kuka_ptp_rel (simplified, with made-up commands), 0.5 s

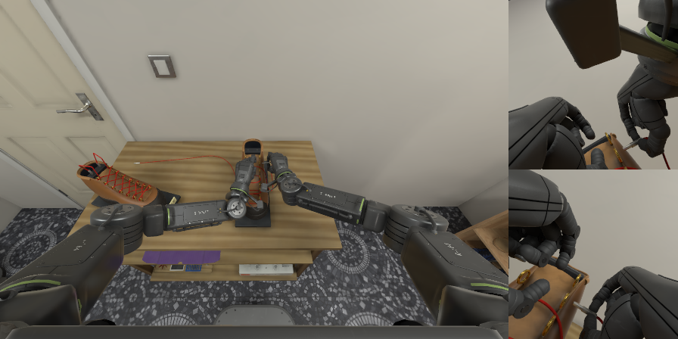R joints 49 29 -83 84 -35 -43 116, 632 -55 156, 60 29 -74, 78 -2 63, 0, tips 15 31 91, 16 45 92, 6 38 54, -8 35 49, -18 34 44. L joints 49 22 -95 80 -63 -61 133, 602 -3 182, 82 -32 -47, -49 2 -87, 6, tips 15 -26 90, 15 -53 92, 5 -36 62, -8 -34 56, -18 -33 50. Torso joints 848. Base. Head 0 50. Camera 132 0 714, 64 0 -77, 0 -100 0

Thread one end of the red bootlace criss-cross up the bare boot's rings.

R: PTP_REL {A1 -0.01, A2 -0.38, A3 0.06, A4 -0.31, A5 0.03, A6 -0.02, A7 -0.11}
L: PTP_REL {A1 -0.04, A2 -0.55, A3 0.05, A4 -0.97, A5 -0.20, A6 0.22, A7 0.41}
L: GRIP(5.8)
